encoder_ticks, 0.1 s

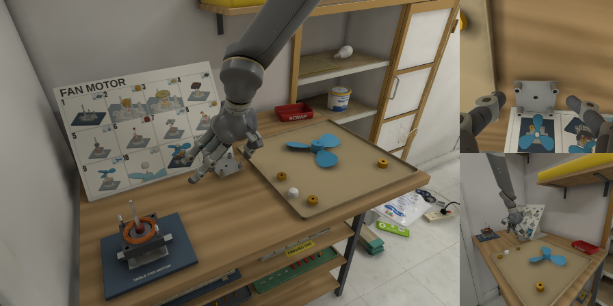R joints -3 66 25 85 -68 31 -38, 703 226 55, 27 5 -96, -9 100 2, 91, tips 0 -58 176, 30 122 159, 0 56 178, -30 123 158. Torso joints 903. Base. Camera 117 463 488, 78 -32 -55, -41 -91 -5
2011,2801,2332,3012,1273,2400,1612,91,0,-58,176,30,122,159,0,56,178,-30,123,158,903,0,0,2048

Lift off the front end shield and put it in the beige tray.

2012,2801,2332,3015,1268,2393,1615,90,0,-58,176,30,126,156,0,56,178,-30,125,157,904,0,0,2048
